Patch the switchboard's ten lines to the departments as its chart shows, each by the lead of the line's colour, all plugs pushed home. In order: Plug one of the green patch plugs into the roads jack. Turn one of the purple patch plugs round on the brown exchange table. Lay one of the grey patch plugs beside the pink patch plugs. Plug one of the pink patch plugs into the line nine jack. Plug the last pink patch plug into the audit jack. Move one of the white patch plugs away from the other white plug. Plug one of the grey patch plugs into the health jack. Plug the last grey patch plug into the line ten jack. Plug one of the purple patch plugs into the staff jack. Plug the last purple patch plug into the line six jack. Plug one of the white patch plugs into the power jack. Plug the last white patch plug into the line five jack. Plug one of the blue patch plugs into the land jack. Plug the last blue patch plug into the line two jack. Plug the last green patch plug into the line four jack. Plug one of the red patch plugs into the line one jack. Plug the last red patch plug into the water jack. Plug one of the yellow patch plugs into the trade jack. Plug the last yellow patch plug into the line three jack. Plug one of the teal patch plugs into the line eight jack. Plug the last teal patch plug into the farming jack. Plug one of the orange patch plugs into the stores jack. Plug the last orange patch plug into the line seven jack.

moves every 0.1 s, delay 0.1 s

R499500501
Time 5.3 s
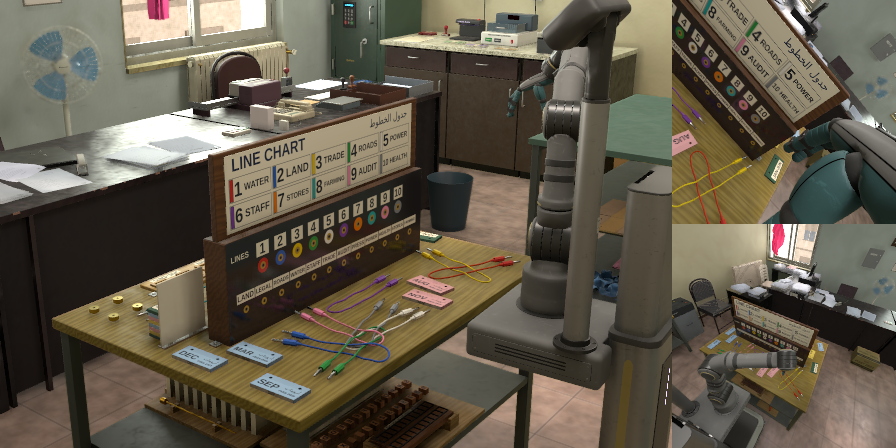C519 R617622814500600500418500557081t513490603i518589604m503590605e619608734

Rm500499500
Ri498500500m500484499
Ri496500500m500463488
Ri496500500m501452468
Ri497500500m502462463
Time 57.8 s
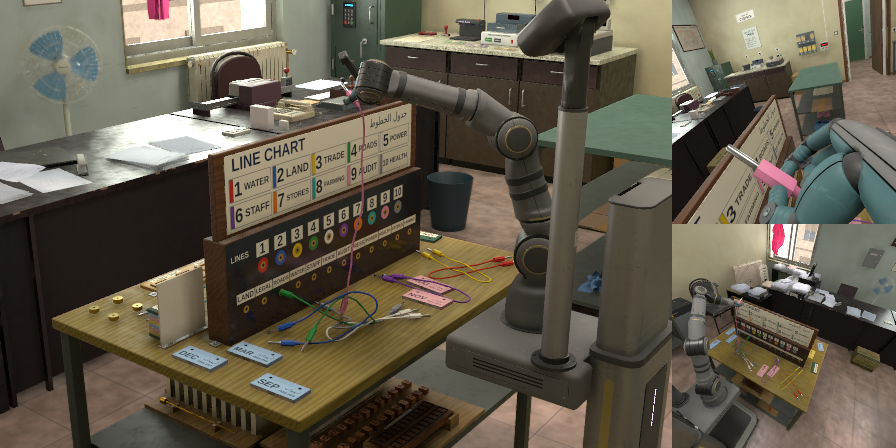C519 R506600752440551562571500570002t514529589i515549591m505537553e588610710

hold
hold
hold
hold
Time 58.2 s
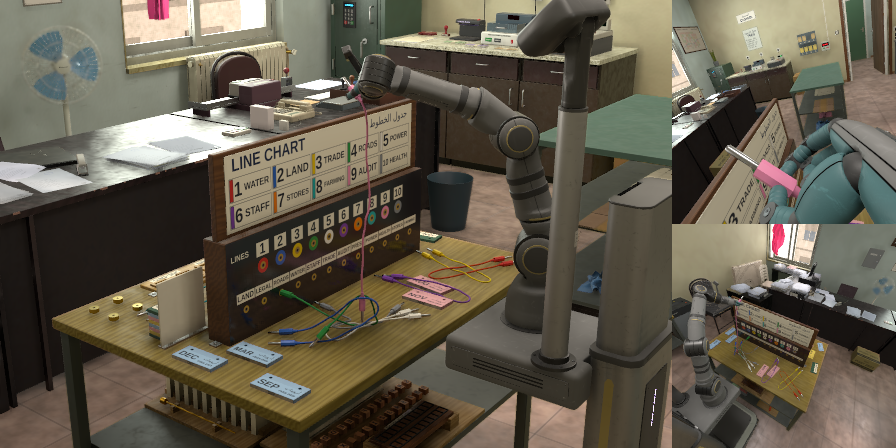C519 R506598753439550562571500570002t514529589i515549591m505537553e588610710

hold
hold
hold
R504500500
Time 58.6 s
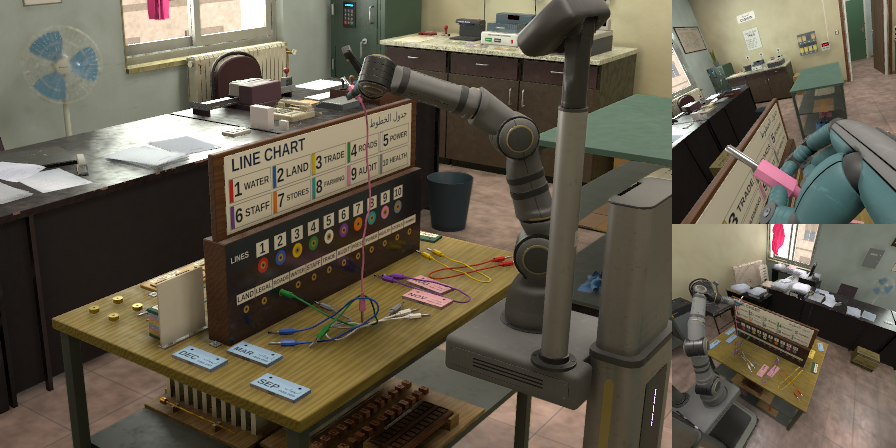C519 R506598753439550562571500570002t514529589i515549591m505537553e588610710

R508500499
R516500497
R523499495
R531499492
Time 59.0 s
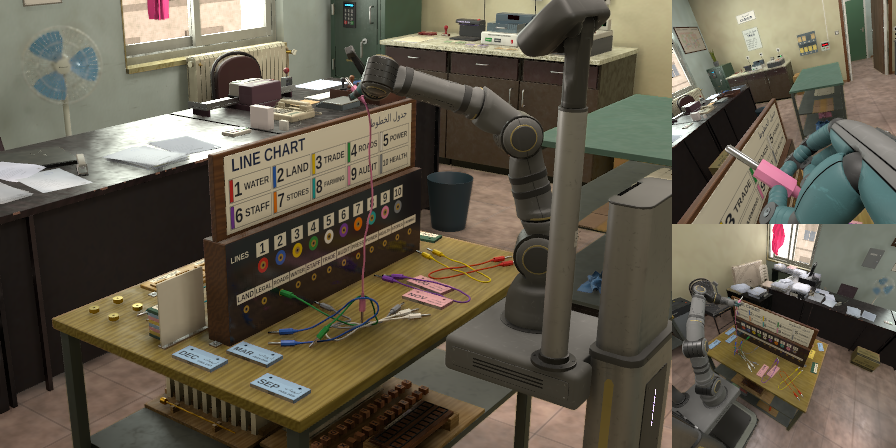C519 R510598752439550562571500570002t514529589i515549591m505537553e593609708

R537499490500500500500
R540500491
R541500493
R542500496
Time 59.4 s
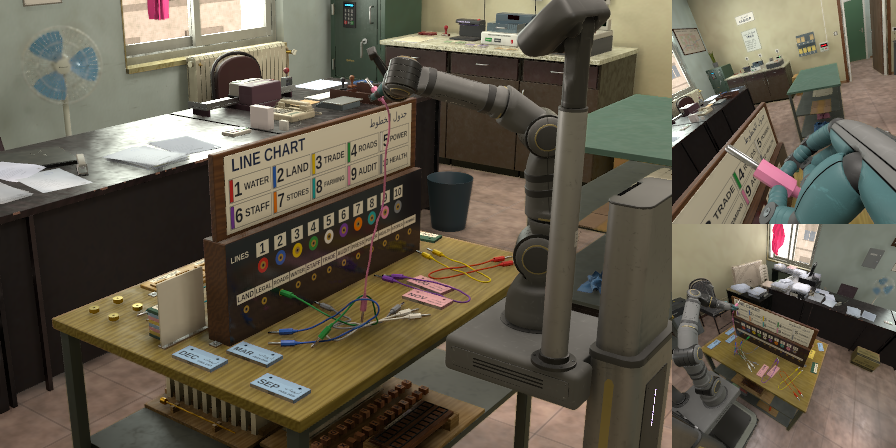C519 R523598748439550562571500570002t514529589i515549591m505537553e607608705

R542500498e539504494
R542500500
R541500502
R537500503
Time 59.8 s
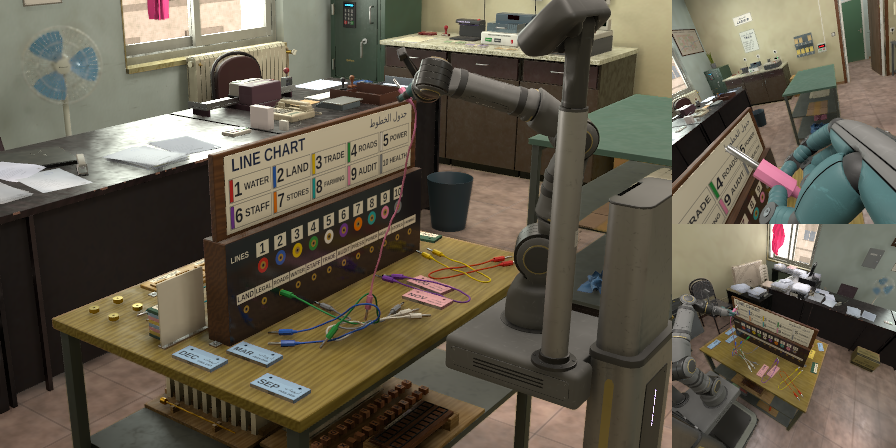C519 R538598747439550562571500570002t514529589i515549591m505537553e622610702

R531500503
R522499503
R515499503
R508499502500501500500
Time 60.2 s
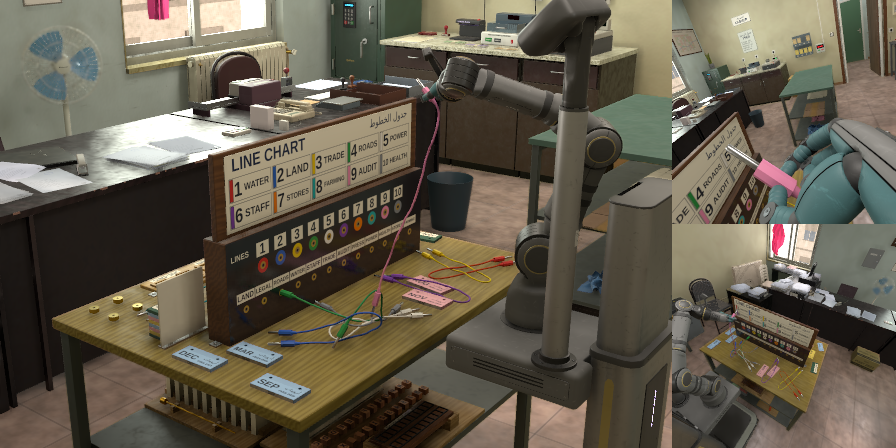C519 R548598748439550562571500570002t514529589i515549591m505537553e629613701

hold
hold
hold
hold
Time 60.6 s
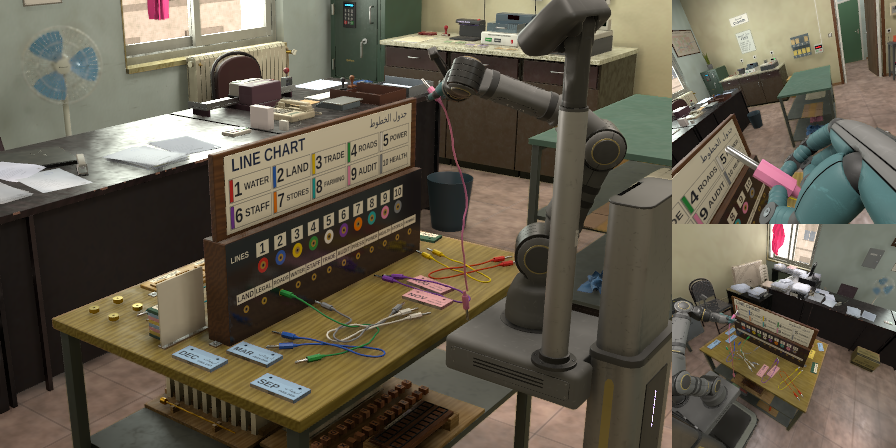C519 R550598748439550562572500570002t514529589i515549591m505537553e630613701

hold
hold
R499500501
Rt505524485i507476478
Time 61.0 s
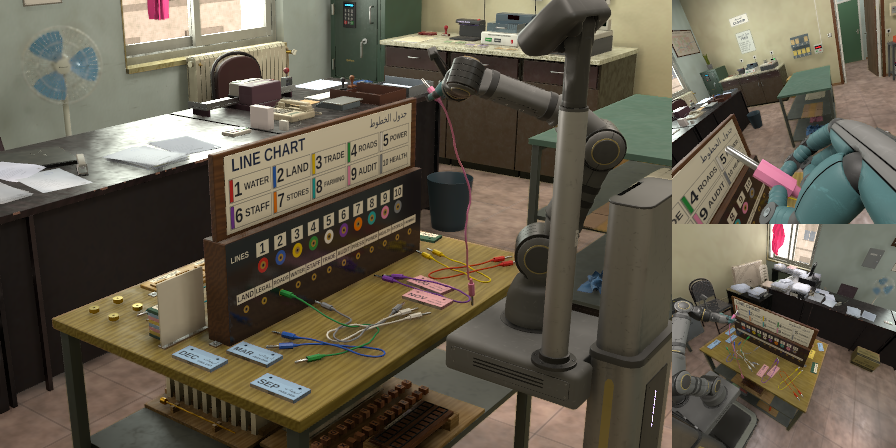C519 R550598748440550562572500570002t514529589i515549591m505537553e630613701

hold
hold
hold
hold
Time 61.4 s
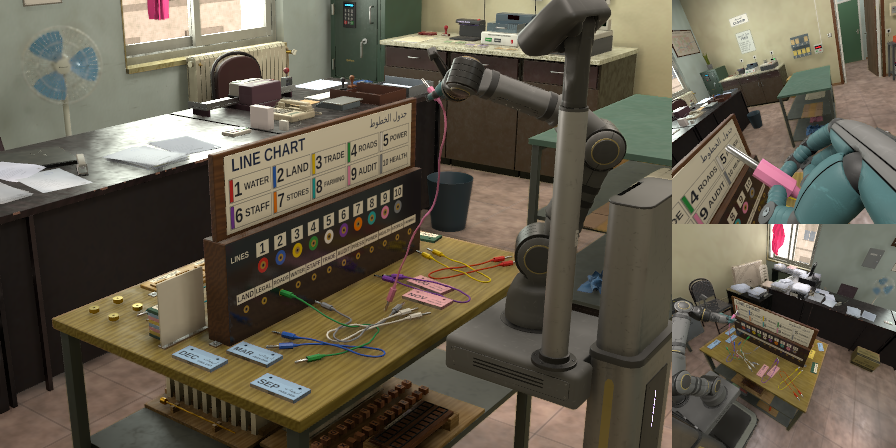C519 R550598748440550562572500570002t515528590i515549591m505537553e630613701

hold
hold
hold
hold
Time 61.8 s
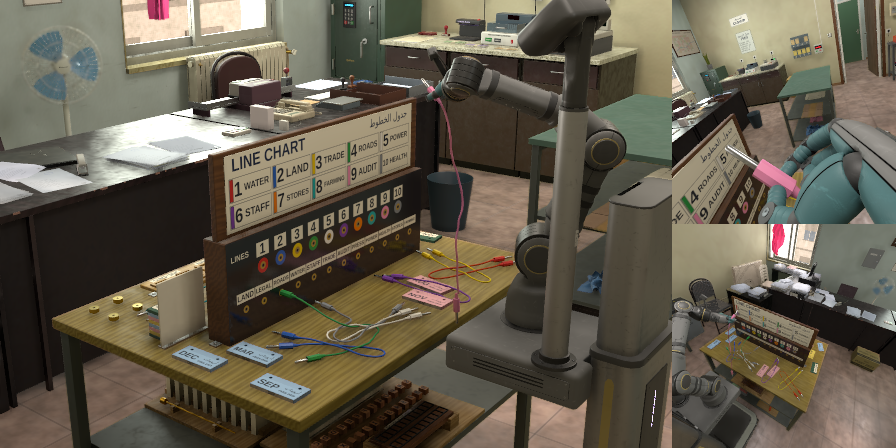C519 R550598748440550562572500570002t515528590i515548591m505537553e630613701

hold
hold
hold
hold
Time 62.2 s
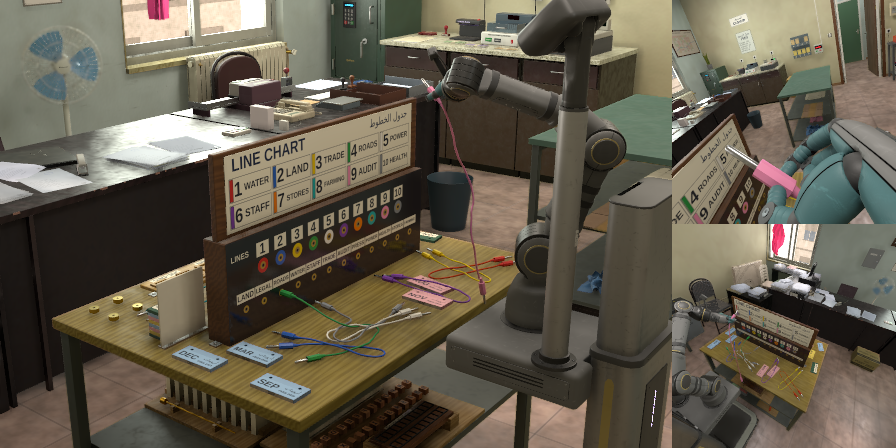C519 R550598748439550562572500570002t515528590i515548591m505537553e630613701

hold
hold
hold
hold
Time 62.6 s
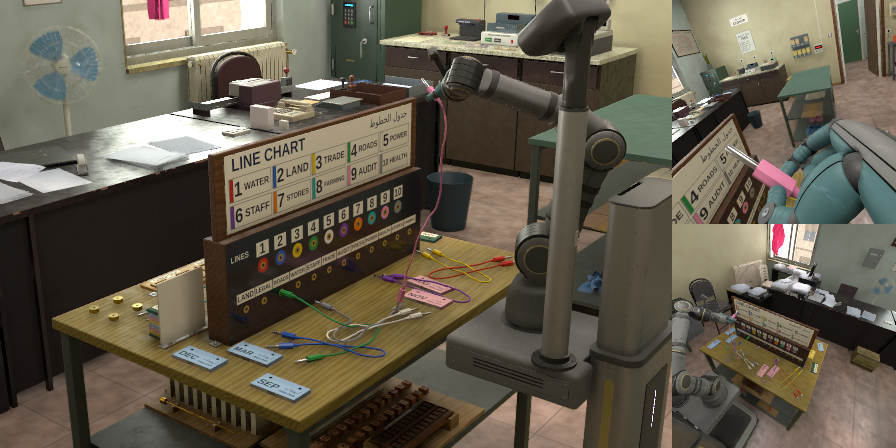C519 R550598748439550562572500570002t515528590i515548591m505537553e630613701

hold
hold
hold
hold
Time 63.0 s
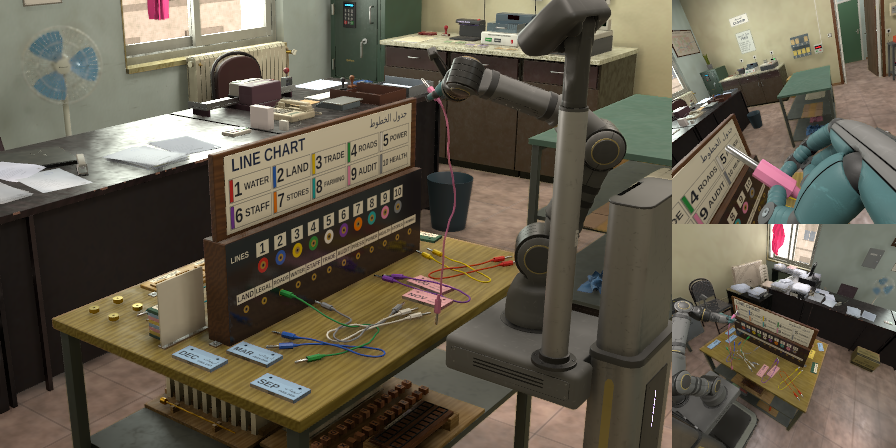C519 R550598748440550562572500570002t515528590i515548591m505537553e630613701

hold
hold
hold
hold
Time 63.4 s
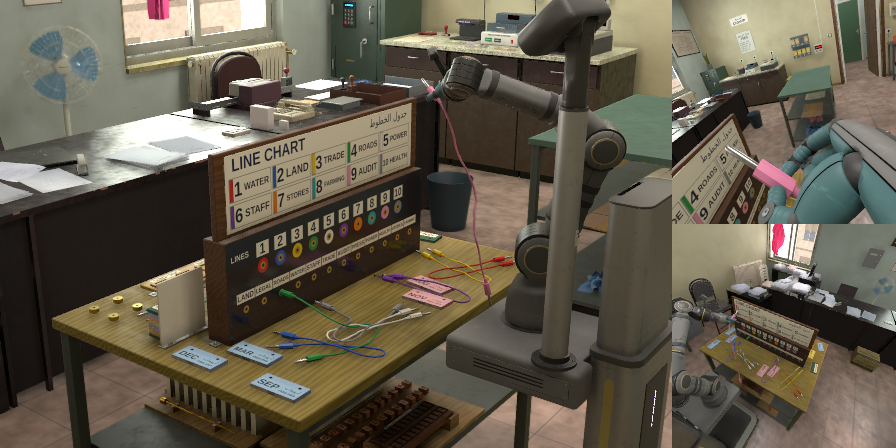C519 R550598748440550562572500570002t515528590i515548591m505537553e630613701

hold
hold
hold
hold
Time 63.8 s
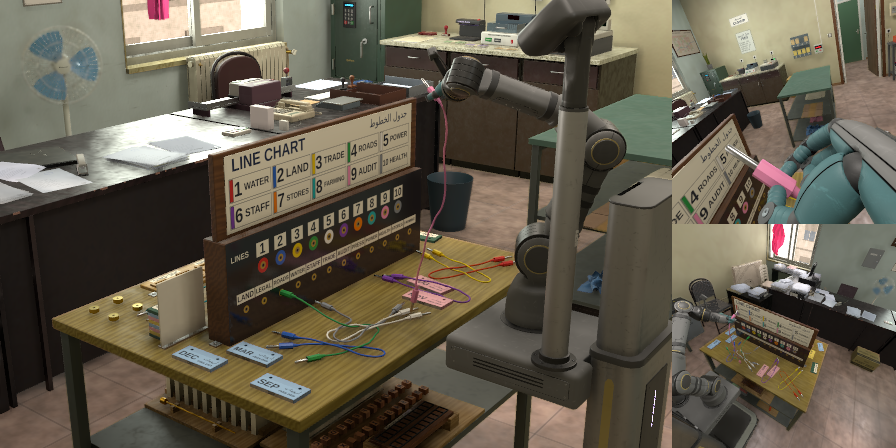C519 R550598748439550562572500570002t515528590i515548591m505537553e630613701

hold
hold
hold
hold
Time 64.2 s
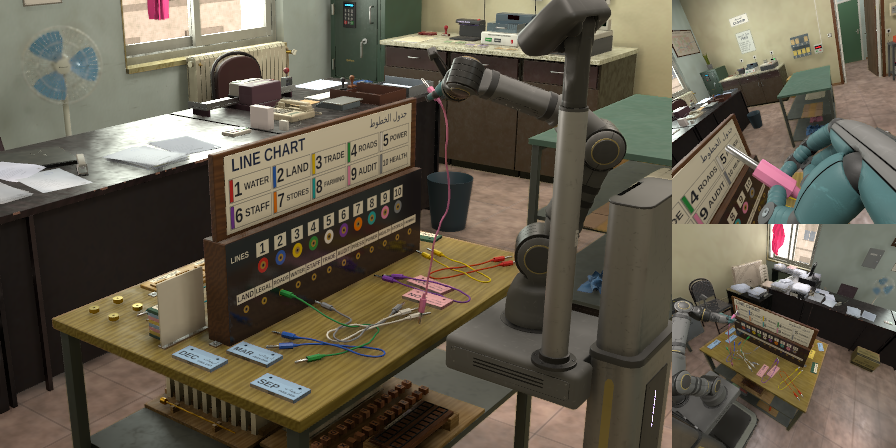C519 R550598748440550562572500570002t515528590i515548591m505537553e630613701

hold
hold
hold
hold
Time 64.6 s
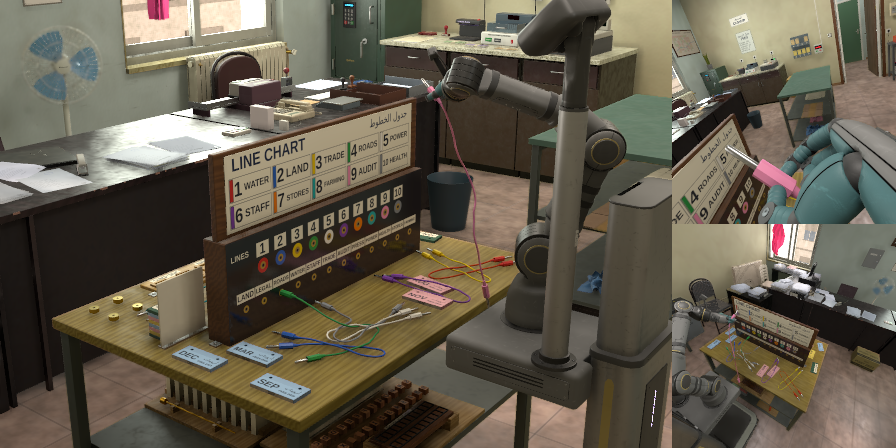C519 R550598748440550562572500570002t515528590i515548591m505537553e630613701

hold
hold
hold
hold
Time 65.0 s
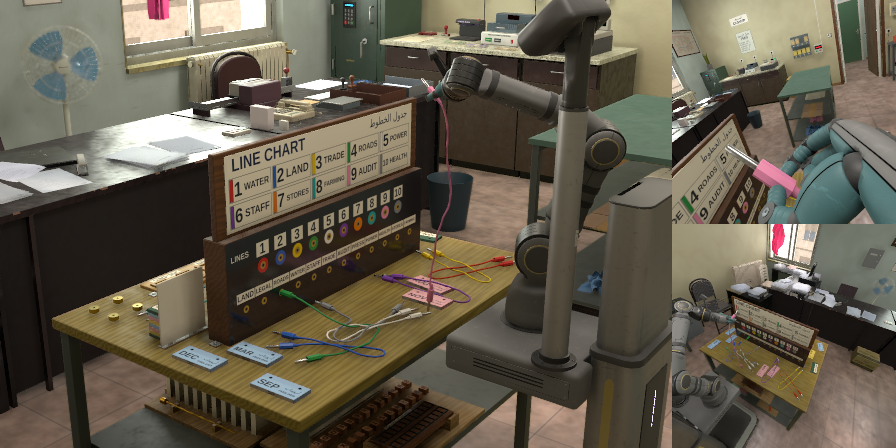C519 R550598748440550562572500570002t515528590i515548591m505537553e630613701

hold
hold
hold
hold
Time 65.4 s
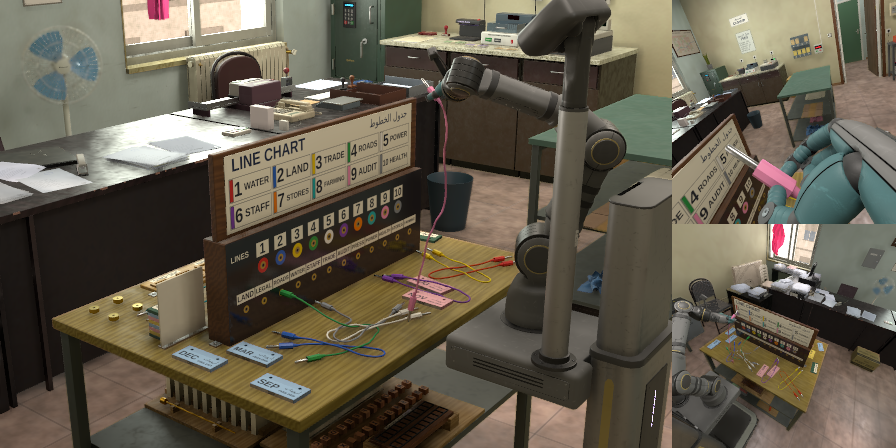C519 R550598748440550562572500570002t515528590i515548591m505537553e630613701

hold
hold
hold
hold
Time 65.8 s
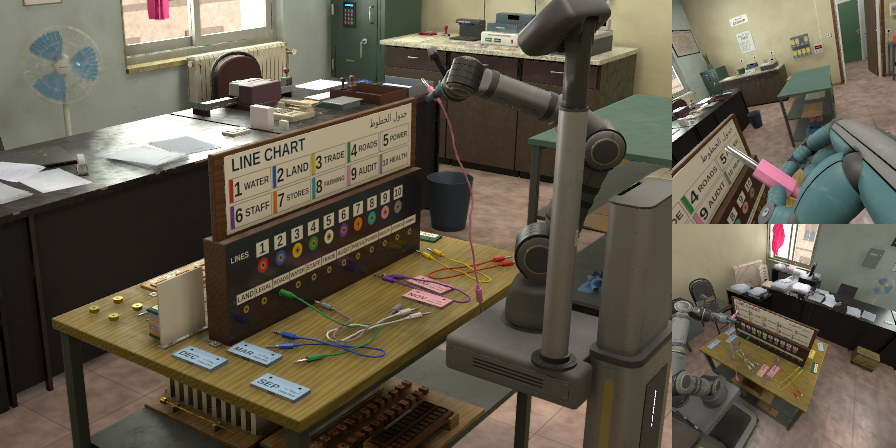C519 R550598748440550562572500570002t515528590i515548591m505537553e630613701

hold
hold
hold
hold
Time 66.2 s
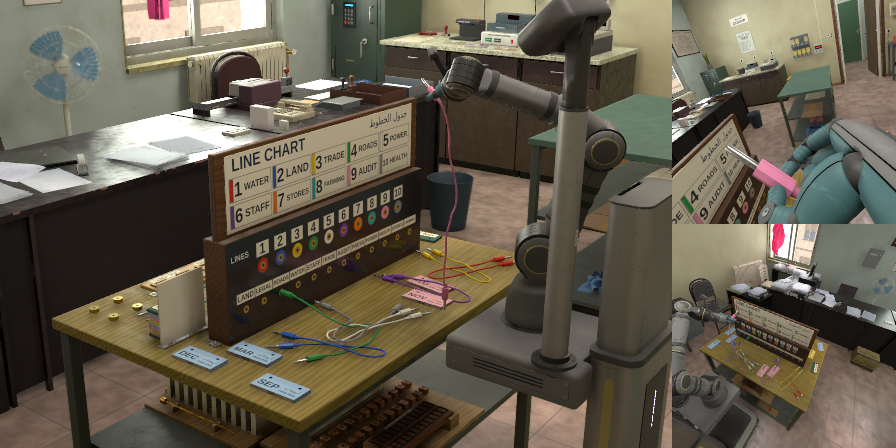C519 R550598748439550562572500570002t515528590i515548591m505537553e630613701

hold
hold
hold
hold
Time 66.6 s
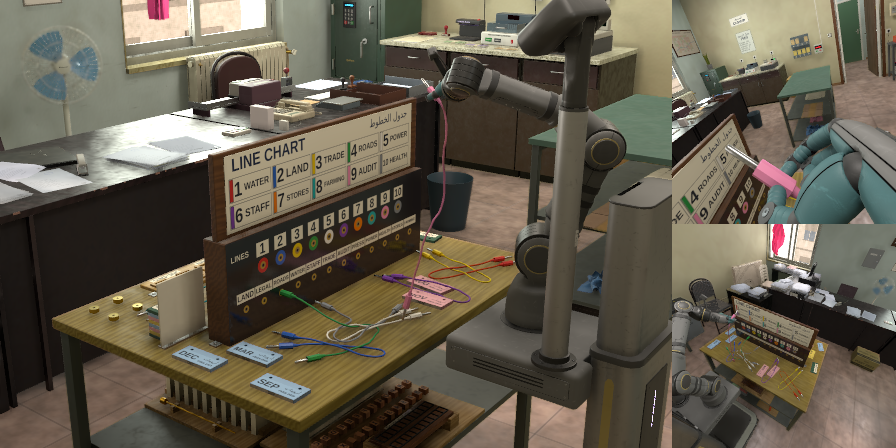C519 R550598748440550562572500570002t515528590i515548591m505537553e630613701

hold
hold
hold
R496500506
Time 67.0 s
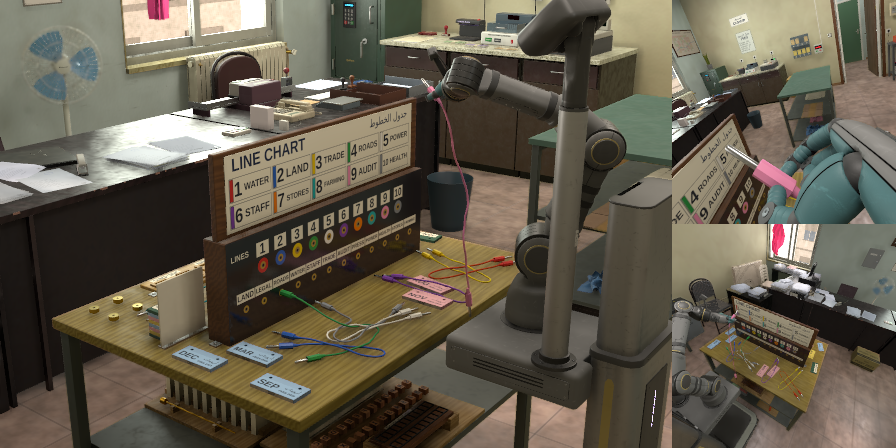C519 R550598748440550562572500570002t515528590i515548591m505537553e630613701

R492500512
R485501522500499500500
R478501529
R471501539
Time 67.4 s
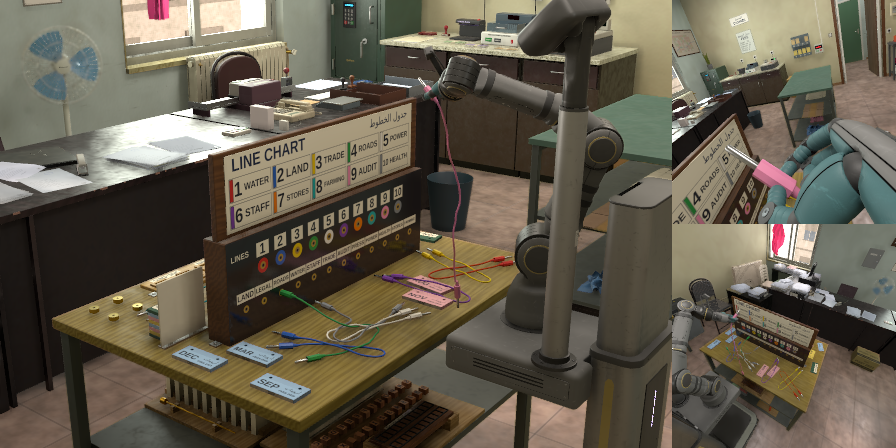C519 R546598752439550562571500570002t515528590i515548591m505537553e626611702

R466502546500499500500
R463502551500498500500
R462502552
R462501552
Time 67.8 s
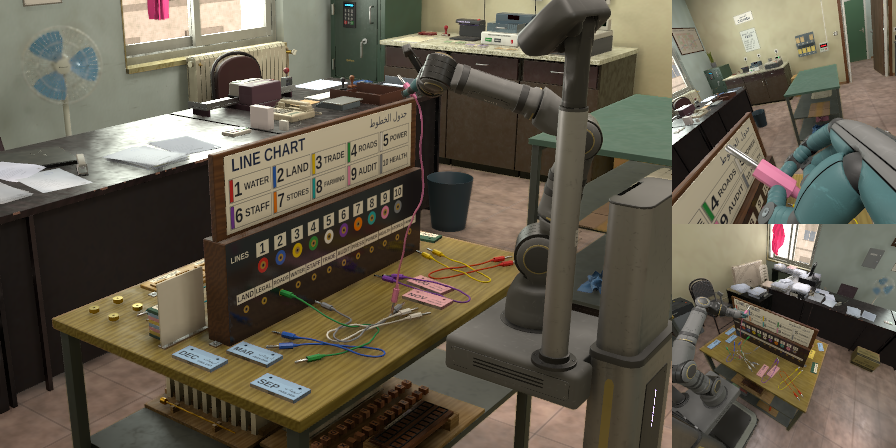C519 R534599768439550561570500571002t515528590i515548591m505537553e614608706

R461502552501498500500
R462502553
R462502553
R463502551500499501500t504524485i507476477
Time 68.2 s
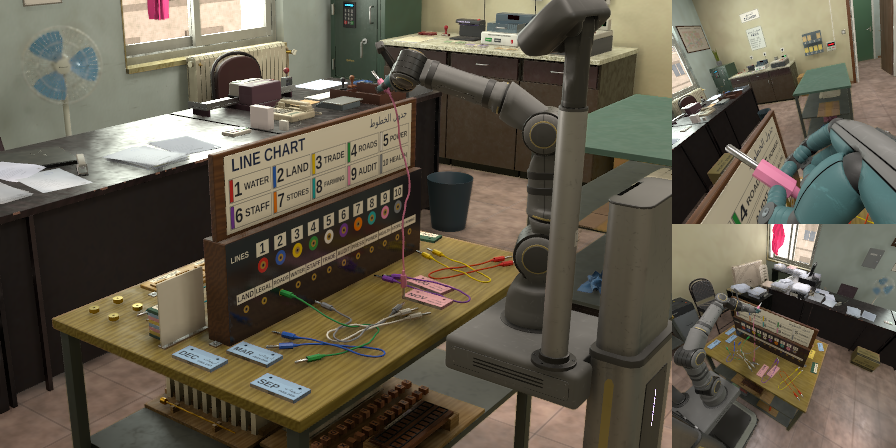C519 R520600786438550560569499572002t515528590i515548591m505537553e597608712

R464503549500498501500
R469506543
R475509535
R483514524
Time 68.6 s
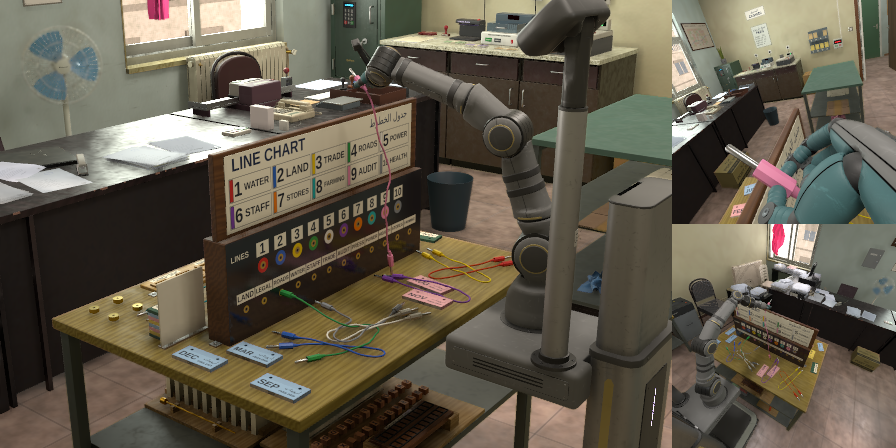C519 R508602803437550559568500573002t515528590i515548591m505537553e582613720

R491518514
R500522504500500500500
R508526497499500499500
R517529490498499498500
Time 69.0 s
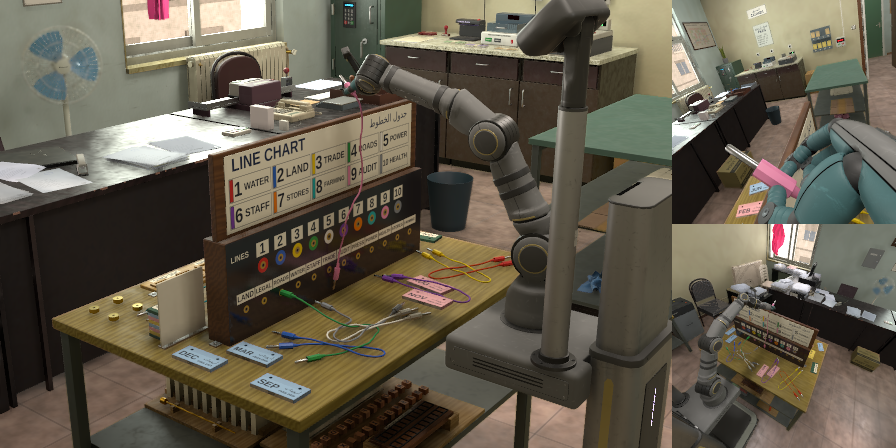C519 R505608807437550559568500573002t515528590i515548591m505537553e582613720

R523531486497499497500
R529532482497500496500
R533534479496500496500
R535535478496500496500
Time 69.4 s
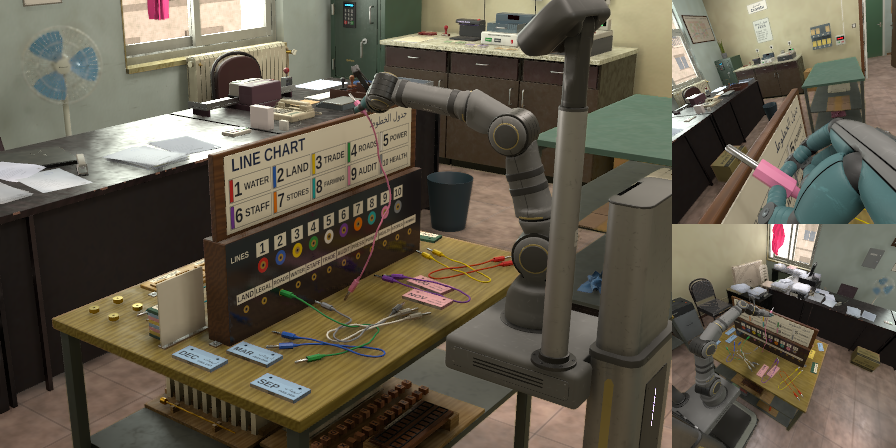C519 R513620802438554557567500574002t515528590i515548591m505537553e594609714

R536536478495500496500
R535537479495501495500
R535539481495501494500
R535541483494502494500
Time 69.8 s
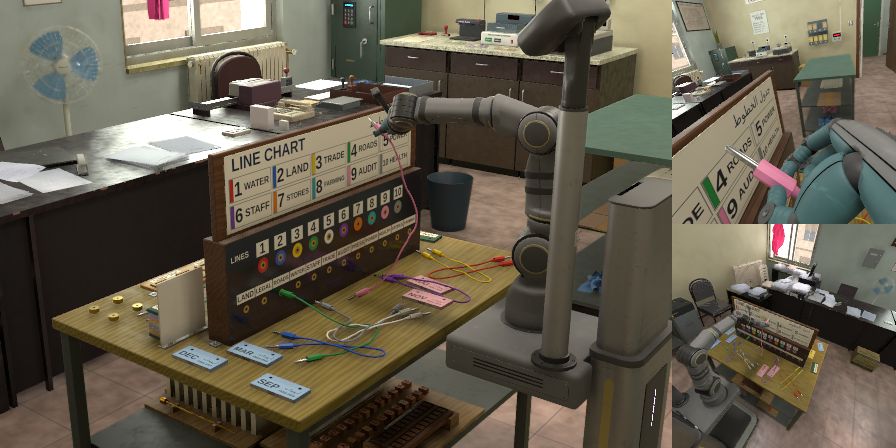C519 R526633794441559554568500574002t515528590i515548591m505537553e607607709

R536543484494502494500
R535544486493502493500
R535545487493502493500
R534546489493502493500
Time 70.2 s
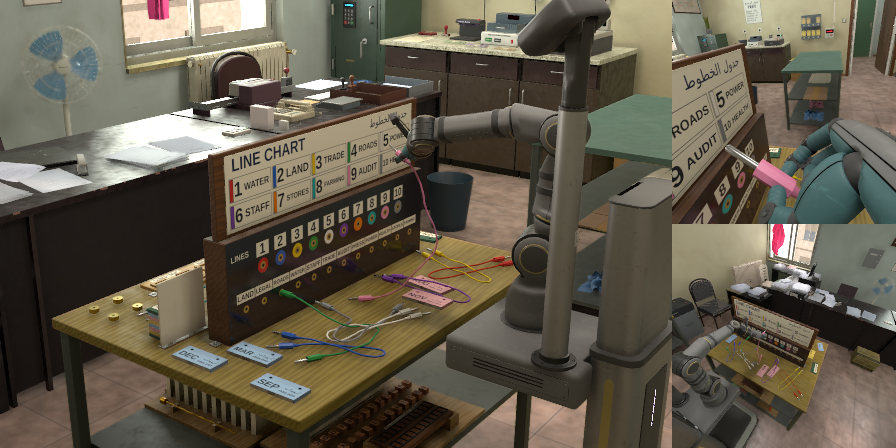C519 R539649788446567551569500572002t515528590i515548591m505537553e616608705

R533546492493502493500
R529545499493502493500
R524544508493501493500
R518543520493500493500
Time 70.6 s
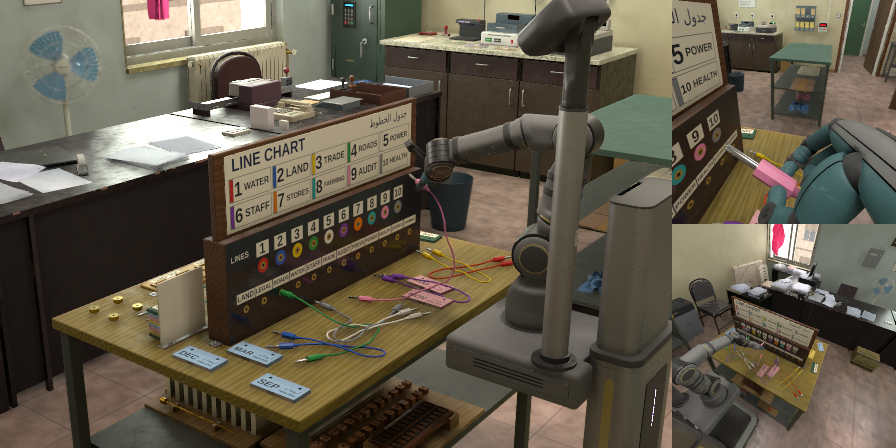C519 R551665785453575547571500571002t515528590i515548591m505537553e618609703

R513541531493498493500
R508540540493498493500
R503537546493497493500
R498533550494496493500
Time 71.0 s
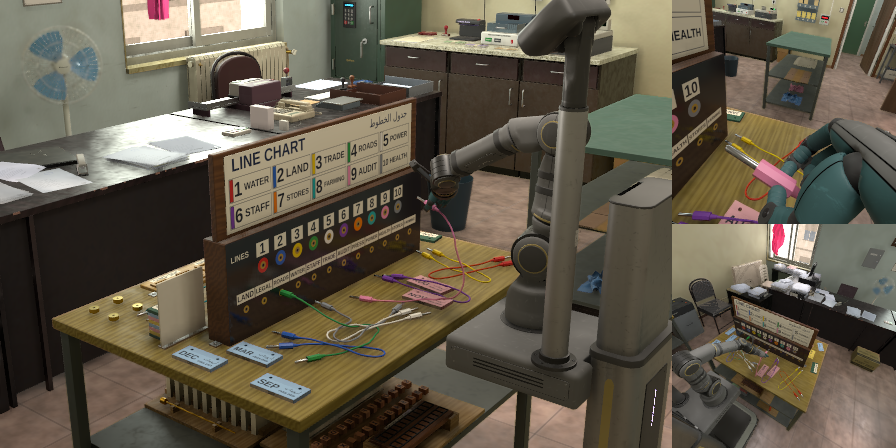C519 R556680796460583539569500572002t515528590i515548591m505537553e606607711

R492529554495495494500
R486525557495495494500
R481521558496494495500
R477517557496494495500
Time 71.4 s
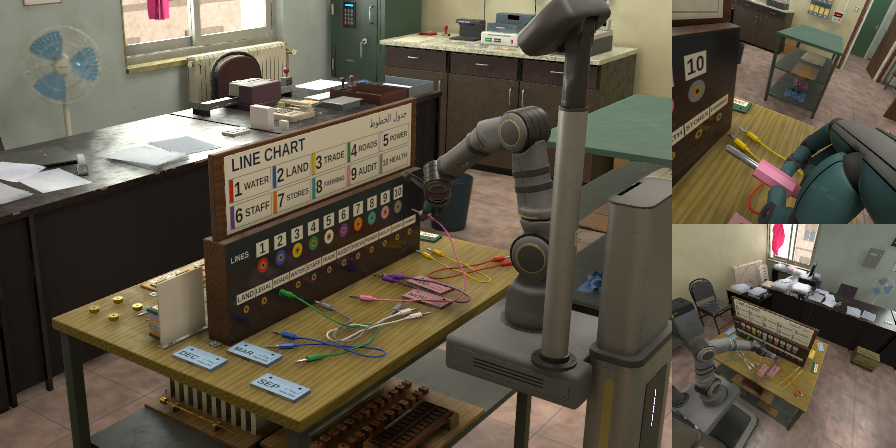C519 R553691815465589530565500576002t515528590i515548591m505537553e588612724

R475513553497495496500
R476510544498496497500
R479508534499497499500
R484505522
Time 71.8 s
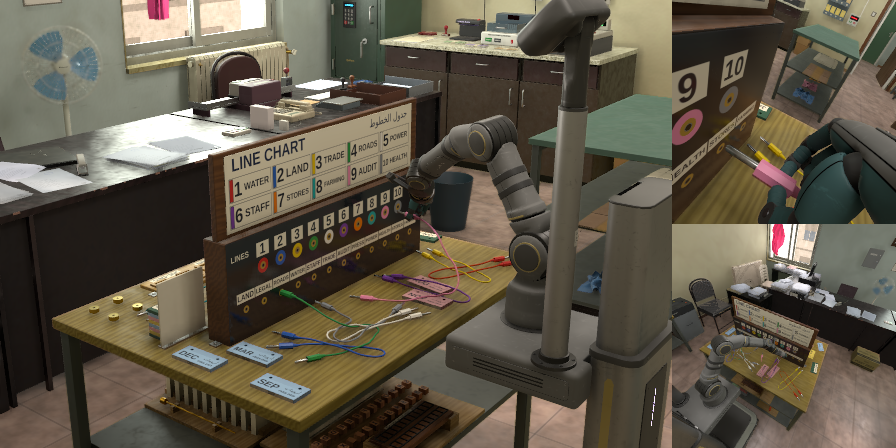C519 R545697832468591525561500579002t515528590i515548591m505537553e579620738

R488502513500499500500
R493500506
hold
hold
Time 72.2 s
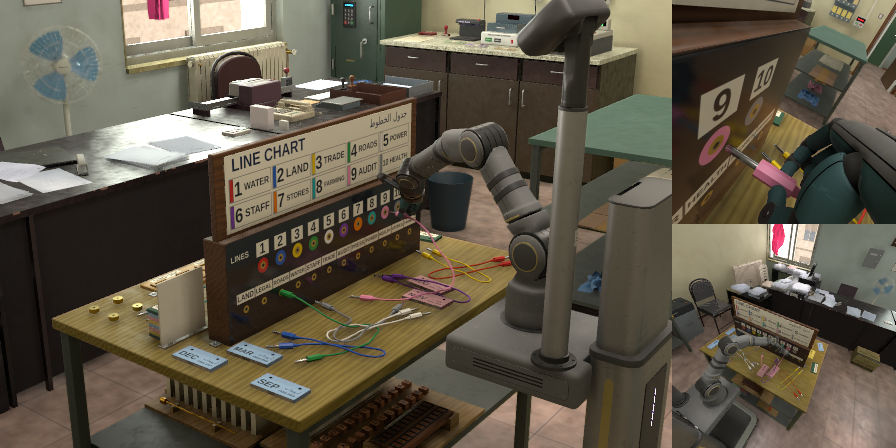C519 R541698837468592524560500580002t515528590i515548591m505537553e577623741

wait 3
R500499500
R501499499
hold
hold
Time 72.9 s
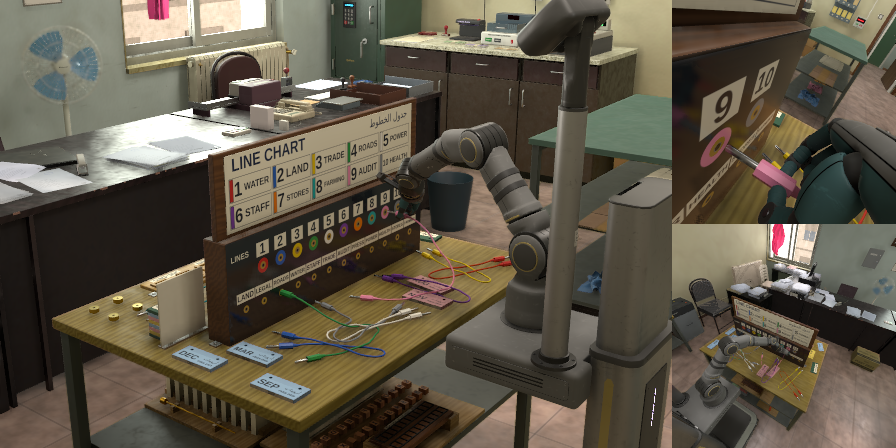C519 R541698836468592524560500580002t515528590i515548591m505537553e577623740

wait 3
R499500501498500497500
R498501501496500495500t503524486
R497501502
R497501502
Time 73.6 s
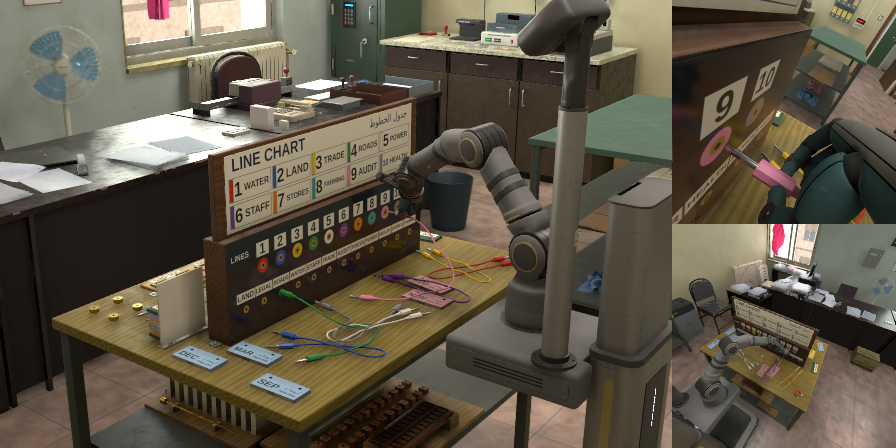C519 R541698836471593521560500580002t515528590i515548591m505537553e577624742

R497500503
R496500503
R494500504
R492500505
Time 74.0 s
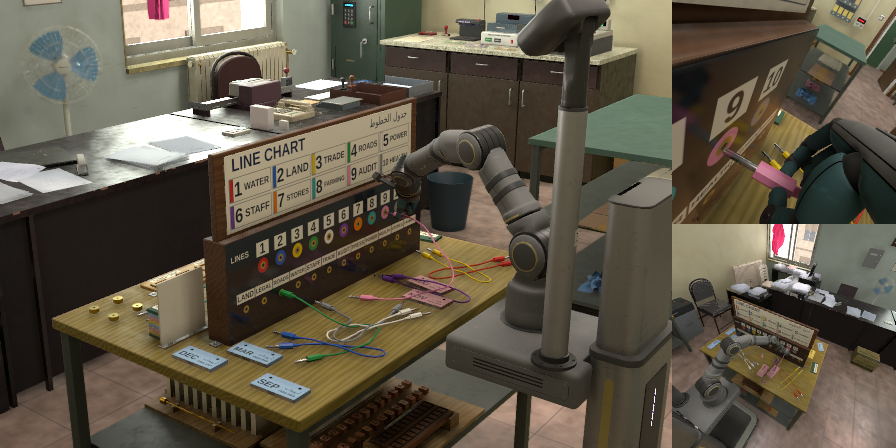C519 R540698837472594521560500580002t514528590i515548591m505537553e576625743

R491499506
R489500506
R490500506501500501500
R488499507
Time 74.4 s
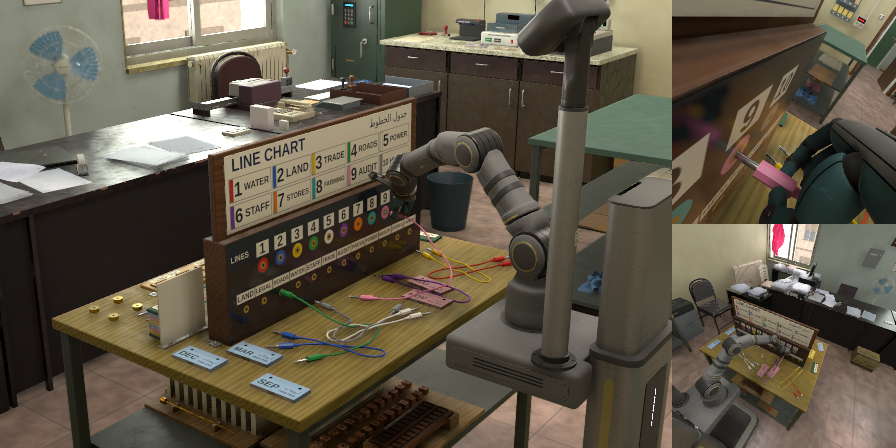C519 R537698839472594521560500580002t514528590i515548591m505537553e575627745

R487500508
R487500508501499501500
R485500508
R484500508t507525482i506477480e492509503
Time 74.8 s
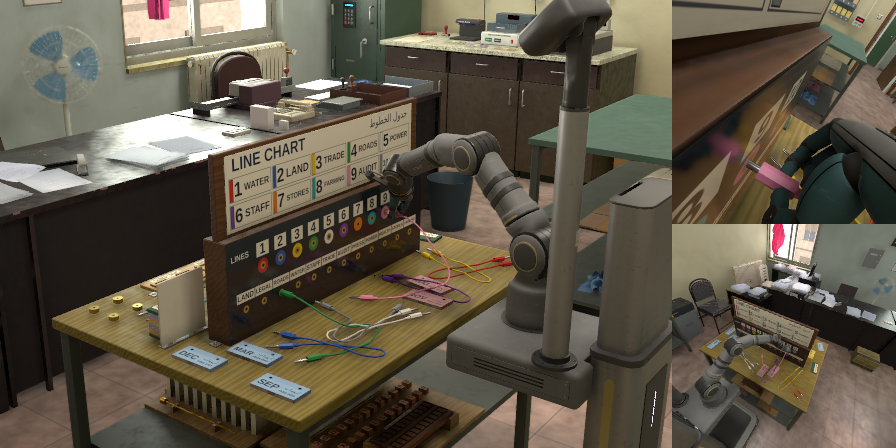C519 R535698841471593522561500579002t511528589i515548591m505537553e574630747

R486500507
hold
R493500503
hold
